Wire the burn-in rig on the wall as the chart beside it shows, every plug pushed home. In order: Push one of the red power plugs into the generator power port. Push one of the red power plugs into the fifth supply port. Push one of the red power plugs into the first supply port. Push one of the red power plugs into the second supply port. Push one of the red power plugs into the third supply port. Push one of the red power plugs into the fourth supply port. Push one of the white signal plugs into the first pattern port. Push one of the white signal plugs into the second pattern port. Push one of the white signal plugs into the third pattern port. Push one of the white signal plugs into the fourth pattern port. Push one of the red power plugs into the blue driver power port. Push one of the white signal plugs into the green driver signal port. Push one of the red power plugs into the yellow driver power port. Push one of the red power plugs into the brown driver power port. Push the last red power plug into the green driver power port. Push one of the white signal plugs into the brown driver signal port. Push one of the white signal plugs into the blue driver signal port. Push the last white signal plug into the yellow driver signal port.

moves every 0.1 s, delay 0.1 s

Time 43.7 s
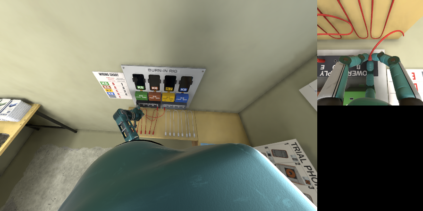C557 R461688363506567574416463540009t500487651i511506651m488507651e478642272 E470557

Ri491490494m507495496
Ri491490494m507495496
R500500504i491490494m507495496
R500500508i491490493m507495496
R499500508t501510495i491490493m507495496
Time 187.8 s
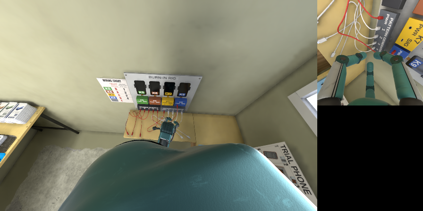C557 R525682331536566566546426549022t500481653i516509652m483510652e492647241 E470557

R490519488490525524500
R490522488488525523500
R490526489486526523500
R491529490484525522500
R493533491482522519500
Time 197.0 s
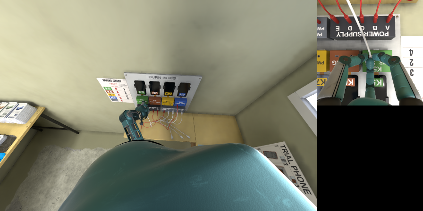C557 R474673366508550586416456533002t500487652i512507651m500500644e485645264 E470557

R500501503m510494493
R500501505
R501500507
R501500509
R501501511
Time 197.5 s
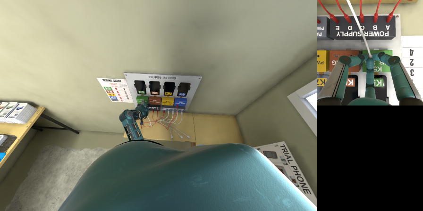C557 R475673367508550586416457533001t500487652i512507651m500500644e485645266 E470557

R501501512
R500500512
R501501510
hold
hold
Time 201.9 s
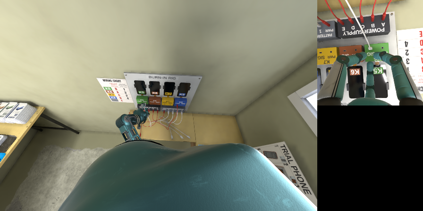C557 R474667356511547588424447538020t500481653i516509653m485509652e488646258 E470557

R494503480508524527500
R494507480506526527500
R494511482503527527500
R494513484501528527500
R494514486499528526500
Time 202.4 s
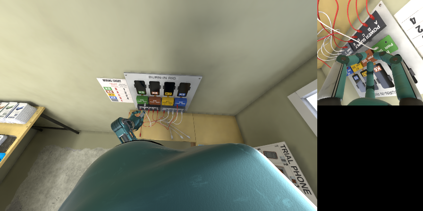C557 R471671345530547583482417553020t500481653i516509653m485509652e488647255 E470557

R494515487498528525500
R495515488496529524500
R495515488495530524500
R495515488494530523500
R495516488493530522500
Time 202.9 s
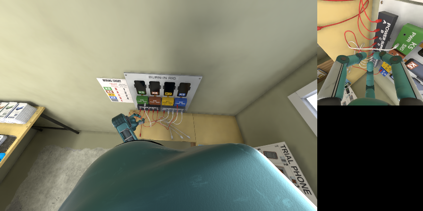C557 R468680337544569558550428548020t500481653i516509653m485509652e486646259 E470557

R495517489492531521500
R495518489492531521500
R496519489492531520500
R496522488491532519500
R496525489491532518500
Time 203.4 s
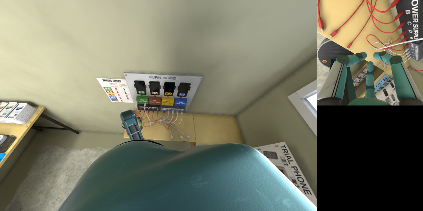C557 R464690330536591521591461512020t500481653i516509653m485509652e487646261 E470557

R497528489491532518500
R498530490491532516500
R498531491491530514500
R499528493492526512500
R500523496494520510500
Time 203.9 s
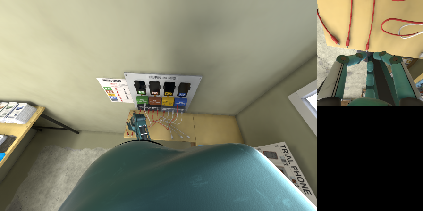C557 R462707323509599489590487459020t500481653i516509653m485509652e490646259 E470557

R500516498496513506500
R499507499499506502500
hold
hold
hold
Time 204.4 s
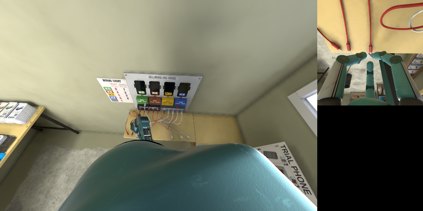C557 R461712322499599484583492445020t500481653i516509653m485509652e492646258 E470557

R501500500
R501502500
R501512500500499500500
R502521501500498500500
R501520501500498500500
R500514501
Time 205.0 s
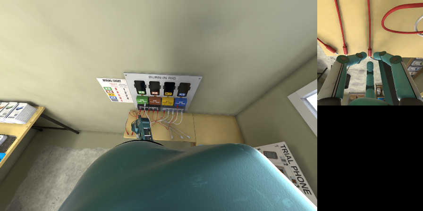C557 R462718323500599484584491447020t500481653i516509653m485509652e491646259 E470557

R500509500500499500500
R500505499
R500504499
R500504498
R500503498
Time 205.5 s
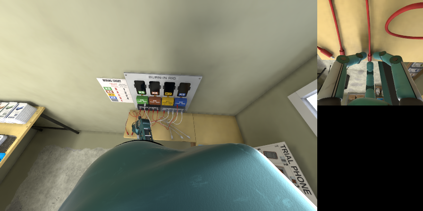C557 R462722322500599484585491448020t500481653i516509653m484509652e491646261 E470557

hold
hold
hold
Rt500503499i498499499
Rt500506500i495497500
hold
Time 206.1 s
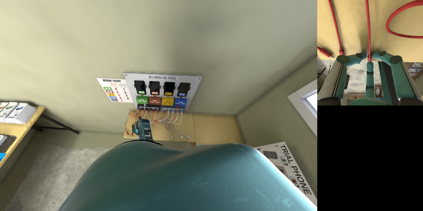C557 R462723322500599484585492448020t500482653i516509653m484509652e491646261 E470557

Rt500505500i496498500
Rt500502499i498499499m502499500
Rt500504497i494497496m506496497
Rt500504497
hold
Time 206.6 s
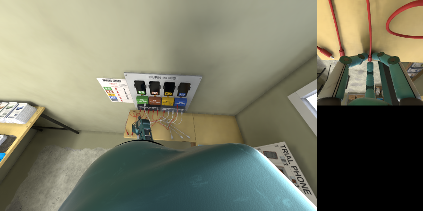C557 R462723322500599484585492448014t500486653i512507653m484509652e491646261 E470557

Ri496498498m505497498
hold
hold
R500497500t500506498i494497497m506496498
R500493500t500508497i491495495m509495496
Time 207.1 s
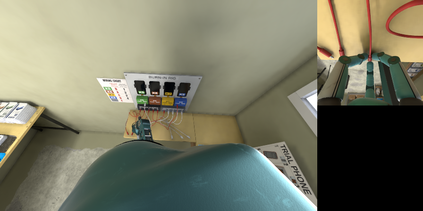C557 R462723322500599484585491448013t500486652i512507652m485509651e491646261 E470557

R500487500t500508496i490494494m508495496
R501482501500499500500t500509495i488493493
R503479502502491498500t500510495i488493493m508495496
R505477503504482494500i487493493
R509473506506474491500
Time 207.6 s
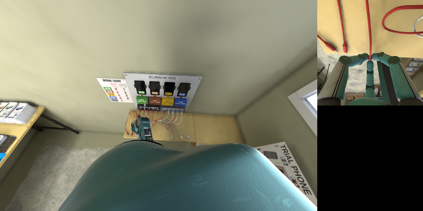C557 R463715322502599485588491453010t500487652i511506652m488507651e491646259 E470557

R514470510508468489500t500511495i487492492m509494495
R518472512509466488500t500512494i485491491m511493494
R520475512509466487500t500514493i483490490m513492493
R522479512509466486500i483489489m514492492
R524481513509467485500t500514492i483489489
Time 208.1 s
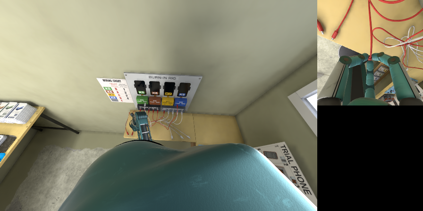C557 R472700328525596509597475506009t500487652i511506652m489507651e491646260 E470557

R525484514508467484500i483489489
R525486515508467483500
R525488515507468483500i483489489
R525488514506468482500i483489489
R525488514504467481500i483488489
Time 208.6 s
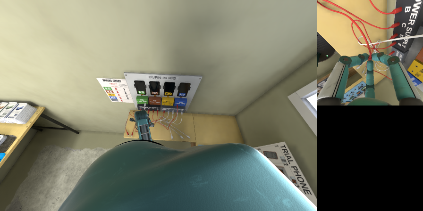C557 R486691337535583544565445553008t500488651i511506652m489506651e492646258 E470557

R524488515503467481500i483488489
R523488516502468481500i484488489
R522488516501468480500i484488489
R522488515500468479500i484488489m513492491
R521488515498469479500i484488489
